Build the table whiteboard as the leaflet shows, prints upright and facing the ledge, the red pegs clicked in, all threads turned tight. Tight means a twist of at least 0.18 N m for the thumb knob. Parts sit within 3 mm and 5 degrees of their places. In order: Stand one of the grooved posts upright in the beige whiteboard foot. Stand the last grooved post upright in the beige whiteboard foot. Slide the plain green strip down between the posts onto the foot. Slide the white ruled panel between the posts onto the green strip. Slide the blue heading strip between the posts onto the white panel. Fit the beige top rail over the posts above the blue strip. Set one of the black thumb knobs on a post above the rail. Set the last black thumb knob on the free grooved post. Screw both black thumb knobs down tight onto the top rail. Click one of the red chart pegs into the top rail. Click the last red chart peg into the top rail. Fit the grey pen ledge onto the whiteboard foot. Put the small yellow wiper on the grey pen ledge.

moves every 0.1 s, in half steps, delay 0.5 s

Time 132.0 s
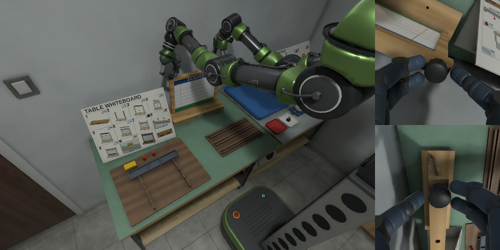C547 R547641507505600493553491416029t500476645i512523647m488523647e615612441 L477641471506600506429509430029t500524645i512477647m488477646e533594407

R503500498501504502500 L504500495500504500500t500490500
R503500498501508502500t500505500i500495500m500495500 L504500495500508500500t500494500i500505500
R503498498501508502500t500505500i500494500m500495500 L503498498500510500500t500501500i500505500m500499500
R503498498500528500500t500501500i500499500m500499500 L503498498500528500500t500497499i500504499m500504499
R504500500500560500500t500505498i500496498m500496498 L503498501500560500500t500491496i500507497m500508497
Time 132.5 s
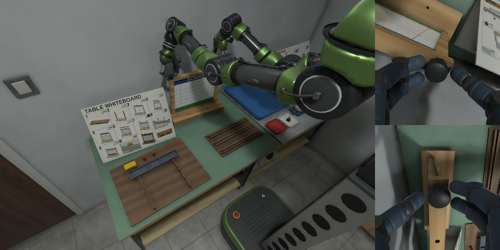C547 R547641506505600492553491416029t500476645i512523647m488523647e615612441 L477641471506600506429509430029t500524645i512477647m488477646e533594407

R504500500500590500500t500510496i500493497m500492497 L503500501500588500500m500507498
R506498499500606500500t500513494i500490496m500490496 L503498501500606500500t500490497
R506496499500612500500t500512495 L503498501501612502500
R506496499500614500500i500490497m500490497 L503498501501614502500t500489497i500507498m500507498
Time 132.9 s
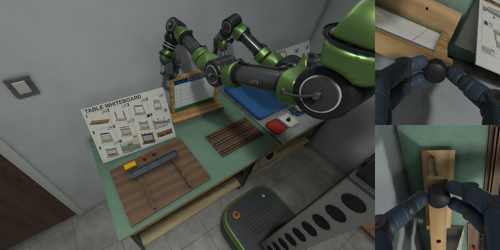C547 R547641506504600493551491414021t500481646i512518647m488519647e615613441 L477641471507600506426509433021t500519646i512481647m488480647e533595407

R505496497502614499500 L504498500501612502500t500488496i500508498m500508498
R505496497502612499500 L504498500500610500500t500487495i500509497m500509497
R505496497502596499500t500506498i500495498m500495498 L505496501500594500500t500494498i500505499m500504499
R505496497500570500500t500501500i500501500m500501500 L504498502500568500500t500501500i500500499m500499500
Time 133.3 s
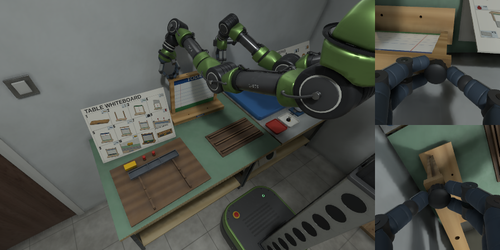C547 R547641506501600491511491401017t500483645i512517646m488518646e613610441 L477641472509600502406509468019t500518645i512482646m488482646e535602404

R503496498500522500500t500499500i500502500m500502500 L503498501503522501500t500502500i500498500m500498500
R503496498500466500500t500498500i500503500m500503500 L502498496503468501500t500503500i500497500m500497500
R503498501500422500500t500497500i500504500m500504500 L504498495500424500500t500503500i500497500m500497500
R502496499500398500500 L503496493500398500500
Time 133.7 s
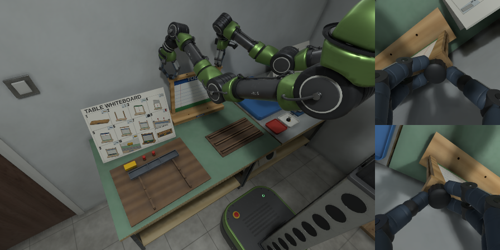C547 R548642506495600492449491414017t500482645i512516646m488517646e608602442 L477641472509600497406509532019t500518645i512482646m488482646e535610399

R503498501500390500500m500502500 L501496495498390501500t500502500
R502498499500386500500t500499499 L502496496499388503500i500499500m500499500
R500498500501386502500i500501500 L502498496498388501500t500501500
R499498498501386502500t500499500i500501500 L502496496499386503500
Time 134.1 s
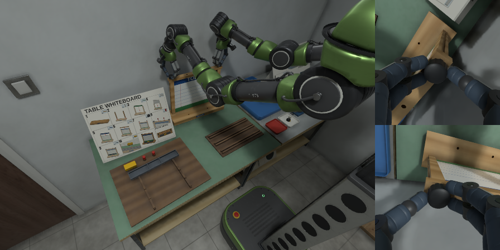C547 R547641506494600494432491428021t500480645i512519646m488519646e606598443 L477641472508600496415509552023t500520645i512480646m488480646e535612397

R502498499503398501500t500499501i500501500m500501500 L503496493499398503500
R502498499503420501500t500499501 L504496495499420503500
R502498499501448502500t500506501i500495500m500496500 L504496495500450500500t500496500i500505500m500505500
R503498498500478500500t500504500m500495500
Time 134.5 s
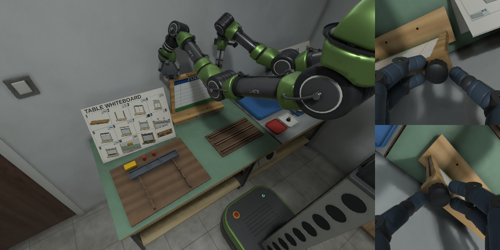C547 R547641506499600490485490402027t500478645i512521646m488522646e610607441 L478641472510600500401510495028t500523645i512478646m488478646e535607401

R503500498500496500500t500505500i500495500 L502498496500496500500t500495500
R503498498500506500500t500501500i500499500m500495500 L502498496500506500500t500495500i500505500m500505500
R503498498500528500500i500499500m500499500 L502498499500528500500t500501500i500505500m500501500
R505498497500560500500t500506498i500495499m500497499 L503498501500560500500t500498499i500502499m500502499
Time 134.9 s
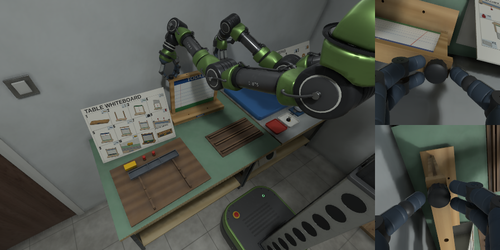C547 R547641506504600492543491410029t500477645i512522647m488523646e614612441 L478641471507600505421509440029t500524645i512478646m488478646e534597406

R506500499500590500500t500511496i500492497m500494497 L503500501500590500500t500493497i500504498m500505498
R506498499500606500500t500510496 L503498501500606500500t500487495i500507497m500508497
R506498499500612500500i500492497m500494498 L502498499500612500500t500486495i500508497m500509497
R506496499500614500500 L502496499501614502500t500488496
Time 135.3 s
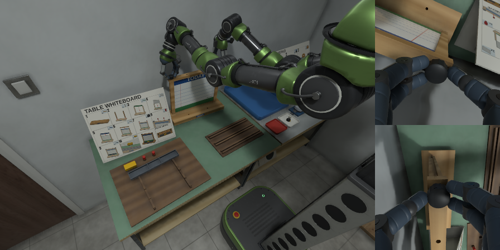C547 R547641506505600493551491414021t500480646i512519647m488519647e615612441 L478641471506600506426509433020t500519646i512482647m488482647e533595407

R506496499502614499500 L503496501501612502500i500509497
R505496497502612499500t500509497i500491497m500493498 L503496501501612502500
R505496497502596499500t500505499i500496499m500497499 L503496501501596502500t500494498i500504498m500505498
R505496497502570499500t500501500i500500501m500501500 L504496500503568501500t500499500i500499500m500500501
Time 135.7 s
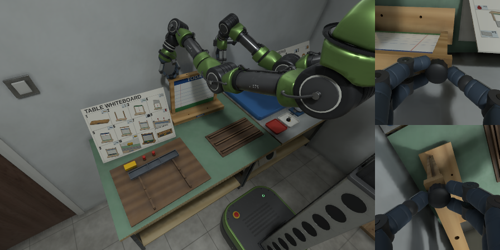C547 R547641506501600491512491401019t500482645i512518646m488517646e613610441 L478641472509600502405509469018t500518645i512483646m488483646e535602404

R504496500500522500500t500499500i500502500m500502500 L503496498502520499500t500501500i500498500m500498500
R504498500500466500500t500497500i500503500m500503500 L502496496500466500500t500503500i500497500m500497500
R503498501500422500500i500503499m500503500 L502498496500424500500t500503500i500497500m500497500
R502498499500398500500 L502498496500398500500m500497500
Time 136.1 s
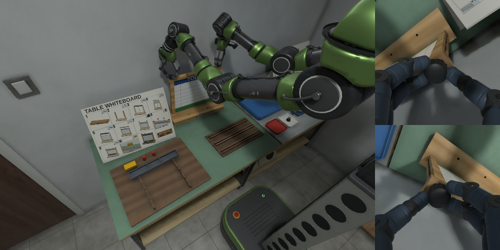C547 R548641506495600492449491414019t500482645i512518646m488517646e608602442 L478641472509600496406509532017t500518645i512483646m488483646e535610399

R502498499501390502500t500498500m500502500 L504498495500390500500
R502500499501386502500t500498500i500501500 L502496496498386501500t500501500i500498500
R500500500501386502500m500501500 L504498495498386501500t500501500m500499500
R500498500501386502500 L502496496499386503500t500502500
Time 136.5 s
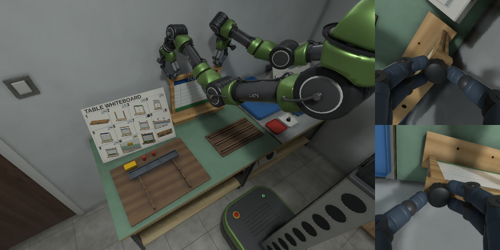C547 R548641506494600493432491428023t500480645i512520647m488519646e606597443 L477641472508600495415509552021t500520645i512481646m488481647e535612397

R500496500501398502500t500499500 L504496495499400503500m500499500
R502498499501420502500 L504496495499420503500
R502498499503448501500 L504496495498448501500
R503498498500472500500 L502498496498472501500
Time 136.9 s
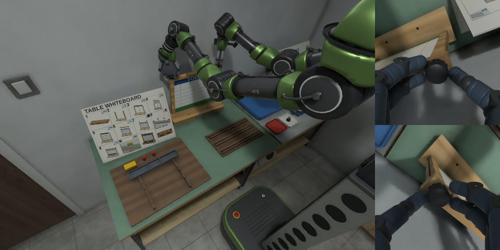C547 R547641506499600491485491402028t500477645i512522646m488522646e611607441 L478641472510600501401510495026t500522645i512479646m488478647e535607401

R503498498500488500500
R503498498 L502498496
hold
hold
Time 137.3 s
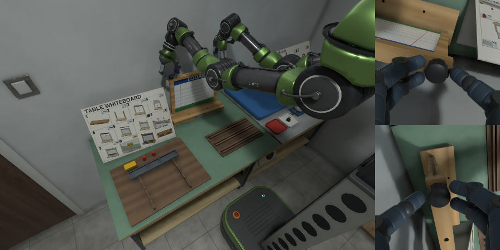C547 R547641506504600492543491410029t500476645i512522646m488522646e615612441 L478641471507600506420509440029t500524645i512478646m488477647e534597406

hold
hold
R503498498500504500500t500508500i500492500m500492500 L503498498502504499500t500493500i500505500m500505500
R503498498500508500500t500502499i500499500m500499500 L503498498502506499500t500490500
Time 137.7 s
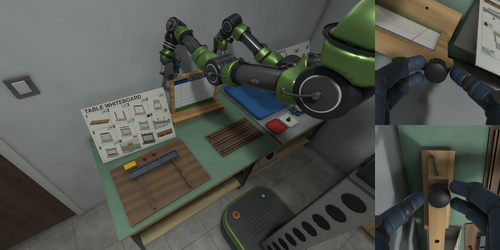C547 R547641506505600493554491416029t500476645i512522646m488522646e615613441 L478641471506600506429508430029t500524645i512478646m488477647e533594407

R503498498500510500500t500507498i500496499m500496499 L503498498502508499500t500496500m500505500
R504498500500516500500t500499500i500495500m500501500 L503496498502514499500t500501500i500505500m500501500
R504498500500544500500i500496500 L503498498502544499500t500497499i500502499m500503499
R504498500500576500500t500501500i500501500m500499500 L502498499500576500500t500491497i500504498m500506498
R506498499500600500500t500507498i500499499m500496499 L502498499500600500500t500486495i500507497m500509497
R506498499502610499500t500510497i500496498m500493498 L503498501501610502500t500486495i500508498m500510497
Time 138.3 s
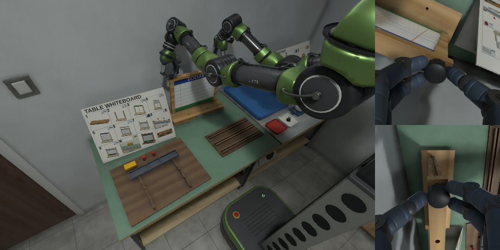C547 R547641506505600492552491415023t500479645i512519646m488520646e615613441 L478641471507600506427509432021t500518646i512481647m488480647e533595407

R506498499502614499500t500509497i500493498m500493498 L503496501501612502500i500508498
R505496497502614499500t500509497i500491497m500492498 L504496502501612502500
R505496497502614499500i500491497 L504496502501612502500
R505496497502608499500t500507498i500494498m500495499 L504496502503606501500t500490497i500506498m500508498
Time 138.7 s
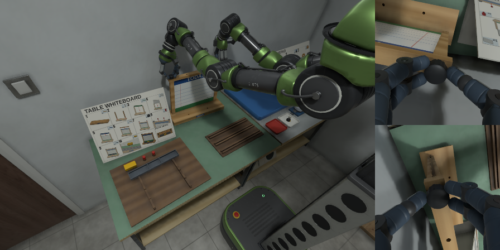C547 R547641506502600491526490404022t500480645i512517646m488519646e614612441 L478641472509600504411510455019t500518645i512482646m488481647e534599405

R505496497502584499500t500502499i500498499m500499499 L505496501503582501500t500497499i500502499m500503499
R505496497500550500500t500499500i500501500m500501500 L504496500503548501500t500501500i500499500m500499500
R503496498500494500500t500498500i500503500m500503500 L505498497500494500500t500502500i500498500m500498500
R504498500498442501500t500498500i500504500m500504500 L505498497500444500500t500503500i500496500m500496500
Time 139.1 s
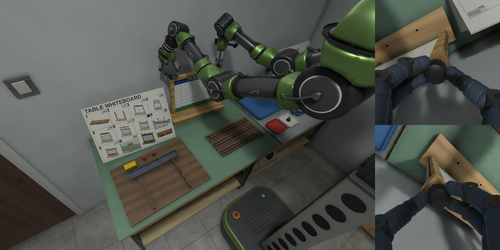C547 R548641506497600491463491408018t500482645i512517646m488517646e610606441 L477641472509600498402510517018t500517645i512483646m488481647e535608401

R504498500500406500500 L504498495500408500500i500496500m500496500
R503498501500392500500 L502496496500392500500t500502500m500498500
R502498499500386500500t500499500i500502500 L501496495498388501500t500502500
R500498500500386500500t500498500m500502500 L502496496498386501500i500499500
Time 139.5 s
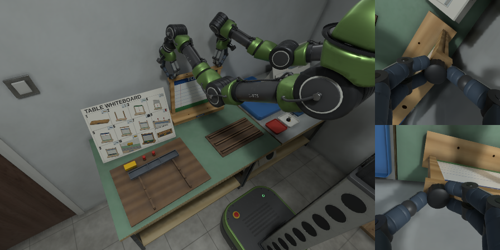C547 R548641506494600494427492432020t500480645i512517646m488517646e606597443 L477641472508600495418509556021t500519645i512482646m488480647e535612397

R500498500501386502500 L502498496498386501500i500499500
R499498498501390502500i500501501m500501501 L502498496498390501500t500501500
R501498497501408502500m500501501 L503496493498410501500
R502498499501432502500t500503501i500497501m500497501 L503496493498434501500t500496500i500504500m500505500
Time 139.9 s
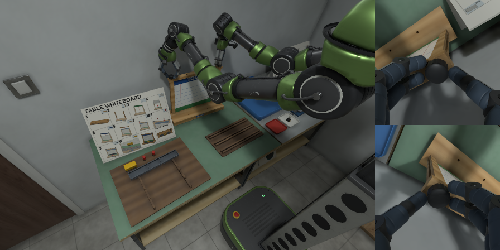C547 R548641506497600491468491406025t500478645i512521646m488521646e609604442 L478641472510600500401510511027t500522645i512478646m488477647e535609399

Rt500509500i500495500m500495500 Lt500495500i500510500m500506500
R503498498501488502500t500504500i500494500m500494500 L502498496500488500500t500495500i500505500m500506500
R503498498500502500500t500505500i500494500m500494500 L503498498500502500500t500495500i500505500m500506500
R503498498500514500500t500503499i500497499m500498499 L503498498500514500500t500497499i500502499m500502499
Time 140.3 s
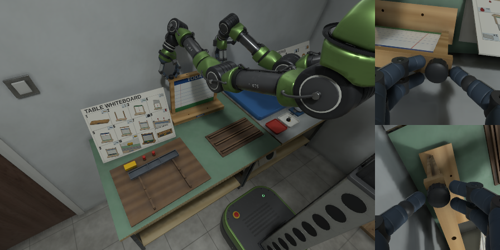C547 R547641506503600491532491406029t500477645i512522646m488523646e613611441 L478641472508600505414510449029t500523646i512477646m488477647e534600405

R503498498500544500500t500508497i500495498m500496498 L503498498500542500500t500493497i500506498m500505498
R506500499500576500500t500513494i500492496m500492496 L503498501500576500500t500490496i500508497m500507497
R506498499500600500500t500514494i500490496m500490496 L503498501503600501500
R506498499500612500500t500513495i500489496 L503496501503610501500i500508498
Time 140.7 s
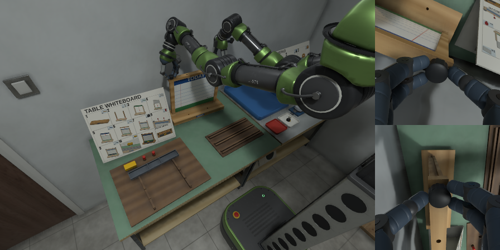C547 R547641506504600493551491415021t500481646i512519647m488519647e615613441 L478641471507600506427509432021t500520646i512482647m488482647e533595407

R506496499502614499500t500512496 L502496499501612502500
R505496497502614499500 L503496501501614502500
R505496497502614499500m500491497 L503496501501612502500
R505496497502608499500t500509497i500492498m500493498 L503496501501606502500t500493498i500506498m500505498
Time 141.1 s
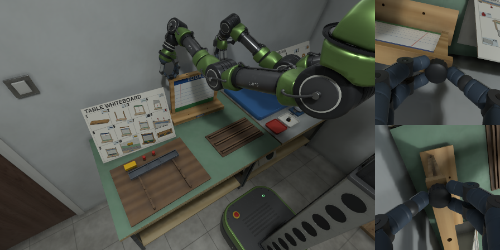C547 R547641506502600491527491404019t500483645i512519647m488518646e614612441 L478641472509600504412510454018t500519645i512483647m488483647e534598405

R505496497500584500500t500503499i500497499m500498499 L503498501501582502500t500498499i500502499m500502499
R505496497500550500500t500499500i500501500m500501500 L504496500503548501500t500501500i500499500m500499500
R503498498500492500500t500498500i500502500m500502500 L503498498502494499500t500502500i500498500m500498500
R503498498500442500500t500497500i500504500m500503500 L502498496500444500500t500503500i500496500m500496500
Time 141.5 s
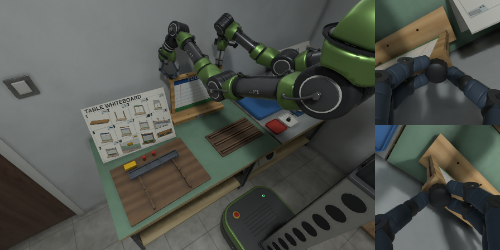C547 R548641506497600491463491408018t500483645i512519646m488518646e610606441 L478641472510600498402510517018t500519645i512483647m488483646e535608401

R502498499500406500500m500503500 L502498496500408500500t500503500i500496500m500496500
R503498501500392500500 L504498495498392501500t500503500
R503498501500388500500t500498500 L502496496498388501500t500501500i500497500m500497500
R500498500500386500500m500501500 L504496495498386501500
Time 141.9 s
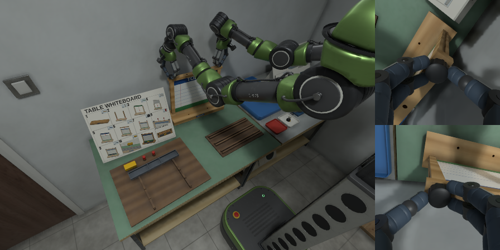C547 R548641506494600494427491432021t500481645i512520647m488519646e606597444 L478641472508600495418509557021t500520645i512482647m488483647e535612397

R500498500501386502500t500498500 L502496496498386501500i500499500
R499498498501388502500 L503498493498390501500
R502498499501408502500 L503496493498408501500
R502498499501432502500 L503496493499432503500
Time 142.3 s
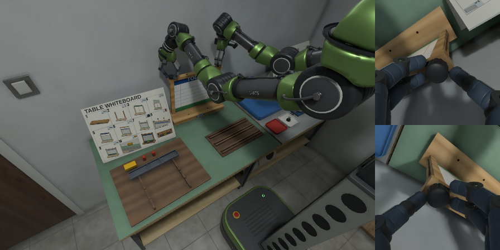C547 R547641506497600491469491406027t500478645i512523647m488522646e609604442 L478641472510600500401510511028t500524645i512478647m488479647e535609400

R503498498501460502500 L502496496501462502500
L503498498500482500500
hold
hold
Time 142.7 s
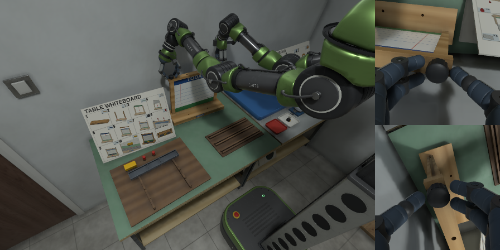C547 R547641506503600491532491406029t500476645i512523647m488522646e613611441 L478641472509600505414510449029t500524645i512477647m488477647e534600405

Lt500501500
hold
R502498499500502500500t500508500i500495500m500495500 L502498496500502500500t500495500i500506500m500505500
R503500501499504498500t500510500 L502498496501506502500t500491500
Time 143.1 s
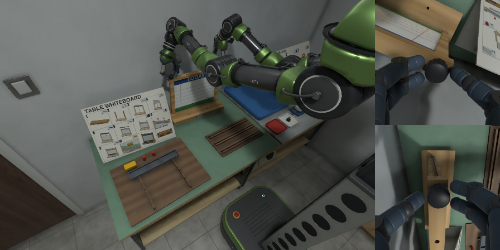C547 R547641506505600493553491416029t500476645i512523647m488522646e615613441 L478641471507600506429509431029t500524645i512477647m488477647e533595407

R503500501499508498500t500504500i500495500 L502498496501508502500t500495500i500506500m500505500
R503500501500510500500t500499500i500495500m500501500 L502498496501510502500t500498500i500506500m500505500
R504500500500528500500t500503499i500497499m500497499 L503498498500528500500t500497499i500503499m500502499
R506500499500560500500t500510497i500495498m500494498 L503500498500560500500t500492497i500505498m500505498
R506498499500590500500t500514495i500494497m500491497 L503500501500590500500t500487495i500508497m500508497
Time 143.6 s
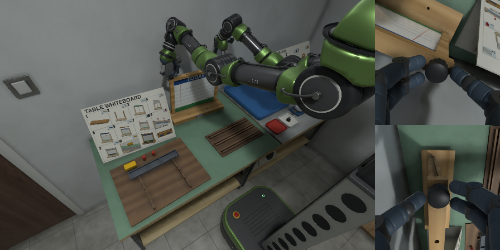C547 R547641506504600493553491416024t500480645i512521647m488521646e616613441 L478641472507600506428509431025t500522645i512479647m488479647e533594407

R506498499502608499500t500510496i500495498 L503498501500606500500t500486495i500509497m500509497
R503498498502614499500i500494498 L502496499499612503500m500509497
R505496497502616499500t500510496i500493498m500490497 L503496501501612502500
R505496497502614499500t500511496i500492498m500489497 L503498501501612502500i500509496
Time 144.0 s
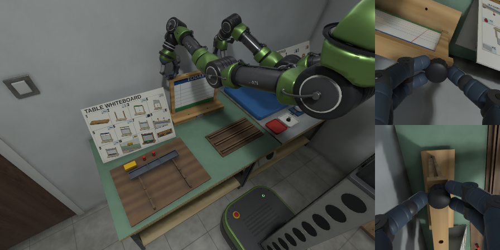C547 R547641507504600492544491411020t500481646i512518647m488520647e615612441 L478641471507600506422509439020t500519646i512483647m488482647e533596406

R505496497502614499500t500512496 L504496502501612502500
R505496497502598499500t500506498i500496499m500495499 L505496501501596502500t500494498i500505499m500505499
R505496497502570499500t500500499i500501500m500501500 L504496500501568502500t500501500i500500501m500500501
R505496497500522500500t500499500i500502500m500502500 L503496498500520500500t500501500i500498500m500498500
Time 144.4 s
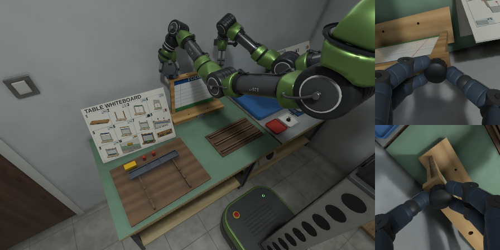C547 R548642507499600491486490401018t500483645i512518646m488520646e611608441 L478641472509600500401509493017t500517645i512483647m488482646e535605402

R503498498500466500500t500498500i500504500m500503500 L502498496500466500500t500502500i500497500m500497500
R503498501498422501500t500497500i500504500m500504500 L502498496500424500500t500503500i500496500m500496500
R503498501500398500500m500503500 L502498496500398500500t500503500m500496500
R502498499500388500500m500500499 L502498496500390500500i500498500m500499500
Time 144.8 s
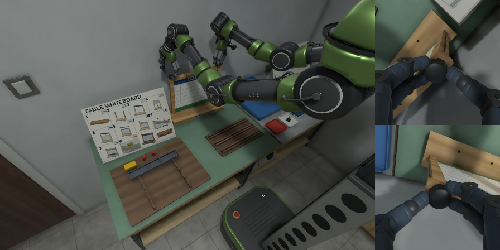C547 R548642507494600494432491427018t500483645i512517646m488520646e607599443 L478641472507600495414509551018t500518645i512483647m488482646e535611398

R502498499500386500500t500499500m500499500 L502496496501386502500i500498500
R500498500500384500500t500498500 L503498493499386503500t500501500m500500499
R500498500501384502500i500501500 L503496493499386503500
R499498498501396502500t500498500 L504496495498398501500t500501500m500499500
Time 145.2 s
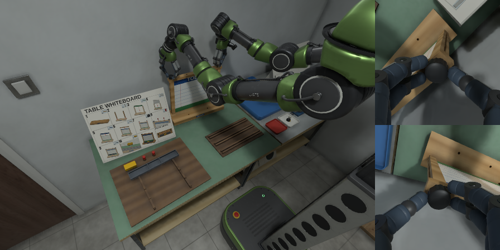C547 R548641506495600492446491416026t500479645i512521646m488523647e607600443 L478641472509600497407509534025t500521645i512480647m488479647e535611398

R502498499501420502500 L502496496498420501500
R502496499501448502500t500504500i500495500m500495500 L502496496500448500500t500495500i500506499m500507500
R503498498501476502500t500510500 L502498496500476500500m500510500
R503498498500496500500t500504500i500495500m500495500 L502498496500496500500t500495500i500506500m500505500
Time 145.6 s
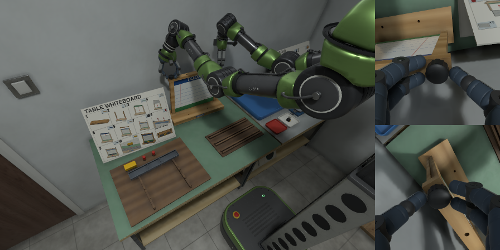C547 R547641506502600490509490401028t500478645i512522647m488523646e611608441 L478641472509600503405509471028t500523645i512477647m488478646e535605403

R503500498500508500500t500504500i500495500m500495500 L502498496500508500500t500499500i500505500m500499500
R503500498500528500500t500502499i500498499m500498499 L503498498500528500500t500497499i500501499m500502499
R505500497500560500500t500508497i500495498m500495498 L504498500500560500500t500492497i500504498m500507498
R506500499500590500500t500513495i500493497m500492497 L503498501500590500500t500488496i500508497m500511497
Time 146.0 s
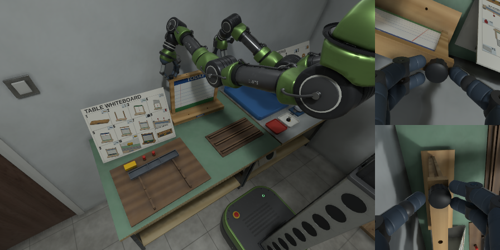C547 R547641507505600492551491414025t500478645i512521647m488521647e615612441 L478641471506600506427509433024t500521645i512480647m488480646e533596406

R506498499500608500500t500509497i500494498m500493498 L503498501500608500500
R506498499502614499500t500509497i500494498m500493498 L503498501501612502500t500489496i500508497m500508497
R506496499502616499500t500510496i500492497m500491497 L503498501501614502500t500490497i500507498m500507498
R505496497502616499500t500511496 L503498501501612502500t500491497i500506498
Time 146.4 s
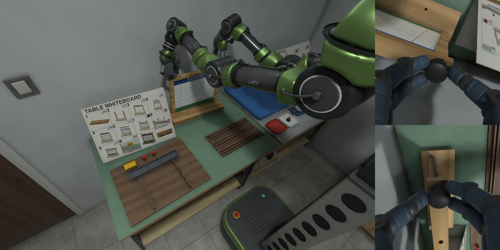C547 R547641507504600492545491411020t500481645i512518647m488519647e615612441 L478641471507600505422509438021t500520646i512482647m488482647e533596406

R505496497502614499500i500491497m500490497 L503498501501612502500
R505496497502598499500t500506498i500496499m500495499 L503498501501596502500t500495499i500503499m500503499
R506496499502570499500t500499500i500501500m500501500 L503496501500570500500t500499500i500501500m500501500
R503496498500522500500t500498500i500502500m500502500 L503498498500520500500t500502500i500499500m500499500
